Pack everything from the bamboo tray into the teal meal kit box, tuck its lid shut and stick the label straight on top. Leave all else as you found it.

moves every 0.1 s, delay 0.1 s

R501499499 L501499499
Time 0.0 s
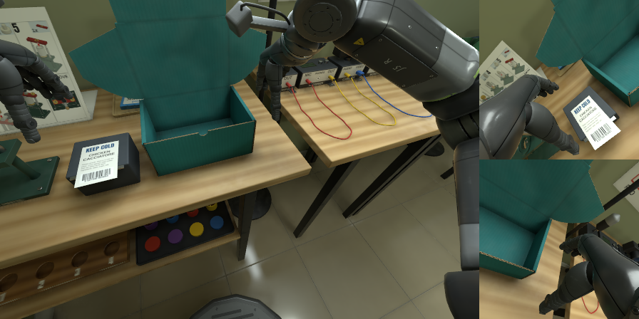C549 R517559346500600500481500598096t515488623i521606624m504606625r487607622l472604602e593541307 L421551318500600500519500402096t515512623i521394624m504394625r487393622l472396602e372538247 E489540

R501497499 L501496499
R501491498e500493498 L501491498e502499503
R501483498501500500500e499485496 L501484497501500500500e503496503
R500476497e499478494 L501477497e504491503
R500473497e498476494 L501473497e506487504
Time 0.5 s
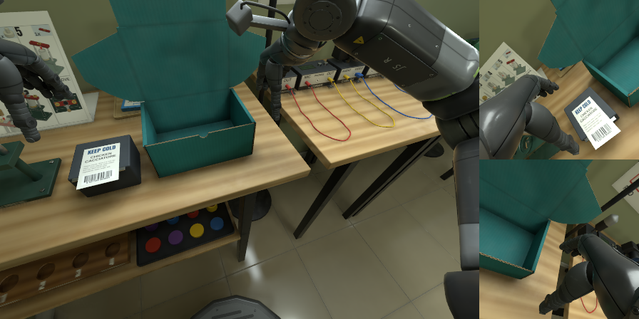C548 R517559347500600500481500598096t515488623i521606624m504606625r487607622l472604602e593541307 L421550319500600500519500402096t515512623i521394624m504394625r487393622l472396602e372539249 E489540

R500470498e498473493 L501470499e507483504
R501471500e499472493 L500471500e506480502
R501477500e500476493 L500477500e504482500
R501478499e500477494 L500478499e504482499
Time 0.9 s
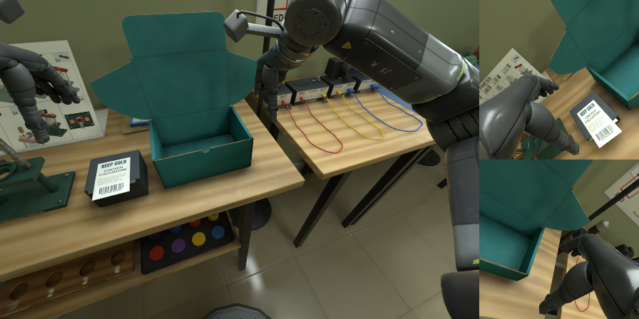C546 R516558351500600501481499598096t515488623i521606624m504606625r487607622l472604602e591540310 L420550323500600501519501402096t515512623i521394624m504394625r487393622l472396602e373542255 E489540

R501476499e500476494 L501476499e504481499
R501475499e500474494 L501474499e504479499
R500476499e500475495 L501476499e505481501
R500478500e499476495 L501478500e504481500
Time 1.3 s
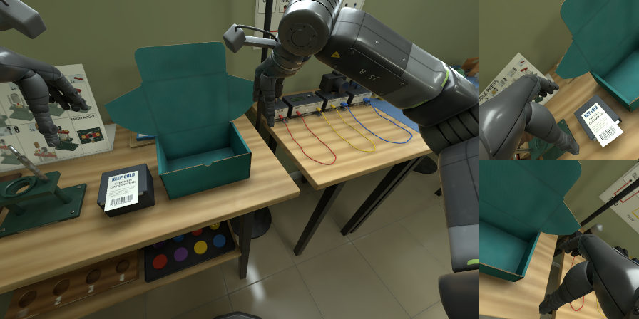C544 R515560356500600501481500598096t515488623i521606624m504606625r487607622l472604602e590541312 L419552328500600501519501402096t515512623i521394624m504394625r487393622l472396602e374545260 E489540

R500476500e499475496 L500476500e504480500
R501475500e500474496 L500475500e504479500
R501474499e500474496 L501474499e504479501
R501477499e500476497 L501476499e504481502
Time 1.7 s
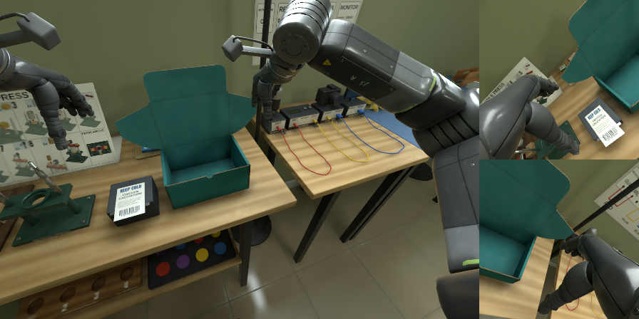C542 R514562361500600501481499598096t515488623i521606624m504606625r487607622l472604602e589543315 L418553333500600501519501402096t515512623i521394624m504394625r487393622l472396602e375549264 E489540

R500477500e499475497 L500476500e505481503
R500476500e499475498 L500476500e504483503
R500478500e500476498 L501480500e504484503
R501484499e501481498 L501484499500500500500e503488502
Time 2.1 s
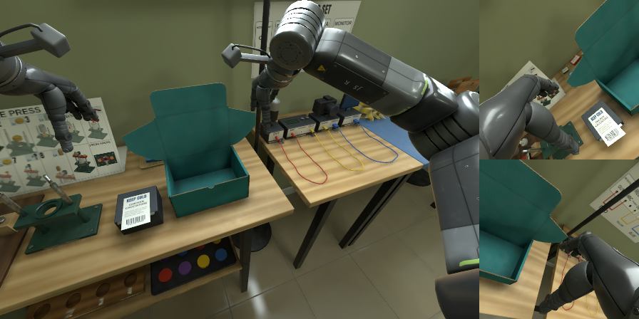C541 R513563363501600501481500598096t515488623i521606624m504606625r487607622l472604602e588542316 L418554335500600500519500402096t515512623i521394624m504394625r487393622l472396602e376551267 E489540

R501492499499500500500e501489499 Le503496503
hold
hold
hold
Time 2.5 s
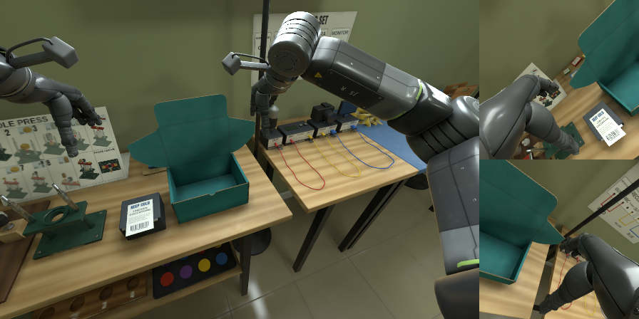C540 R513566365501600500481500598096t515488623i521606624m504606625r487607622l472604602e588544317 L418557337500600500519500402096t515512623i521394624m504394625r487393622l472396602e376556269 E489540

L501497499
hold
L498499498
L489502496e492498488
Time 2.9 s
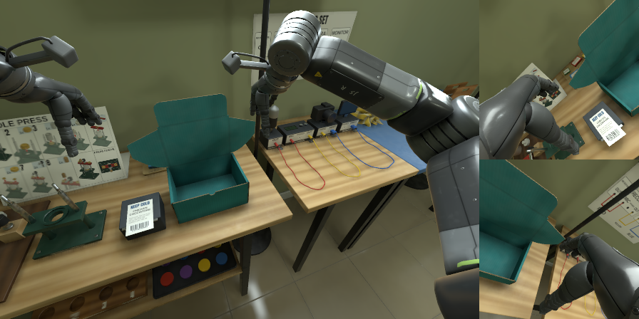C540 R513565365501600500481500598096t515488623i521606624m504606625r487607622l472604602e588544317 L418557337500600500519500402096t515512623i521394624m504394625r487393622l472396602e376556269 E489540

L477506492e485498476
L463509487e481502467
L454511483500501500500e479506459
L450510479
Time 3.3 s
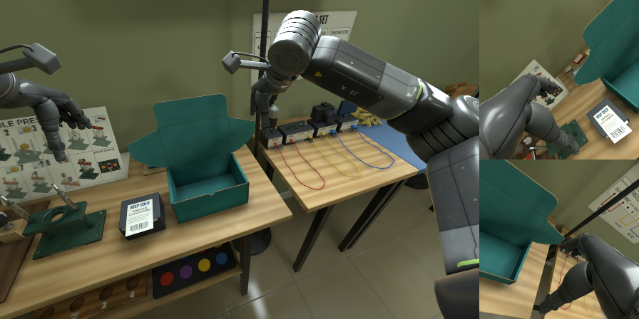C540 R513565364500600500481500598096t515488623i521606624m504606625r487607622l472604602e588544317 L412558335500600500519500402096t515512623i521394624m504394625r487393622l472396602e372556261 E489540

L449507477
L449505476
L450504476500499500500
L450505476
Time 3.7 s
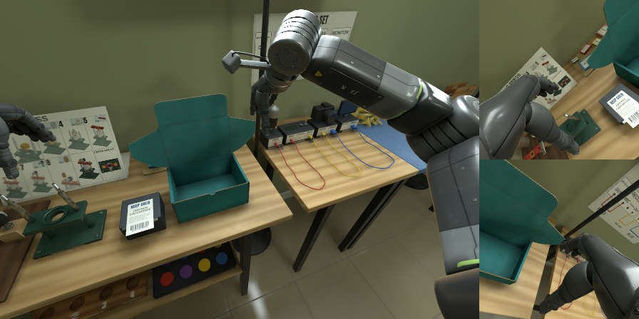C540 R513565365501600500481500598096t515488623i521606624m504606625r487607622l472604602e589544317 L391563327500600500518500402096t515512623i521394624m504394625r487393622l472396602e365558244 E489540

L450506476
L453505478
L458504480
L468502484
